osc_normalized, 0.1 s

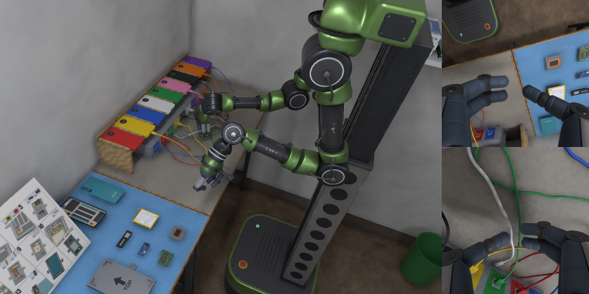R 526 -63 35, 7 2 -100, -72 70 -4, 13, tips 0 -16 130, 12 14 130, -12 15 131. L 327 332 162, 8 1 -100, 34 94 3, 18, tips 0 18 129, 12 -17 131, -12 -17 131. Base. Camera 76 1048 1063, 22 -70 -68, -92 -37 9

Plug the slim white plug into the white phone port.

[0.000, 0.000, 0.000, 0.000, 0.000, 0.000, 0.80, 0.000, 0.000, 0.000, 0.000, 0.000, 0.000, 0.000, 0.000, 0.000, 0.000, 0.000, 0.000, 0.000, 0.000, 0.000, 0.71, 0.000, 0.000, 0.000, 0.000, 0.000, 0.000, 0.000, 0.000, 0.000, 0.000, 0.000, 0.000]
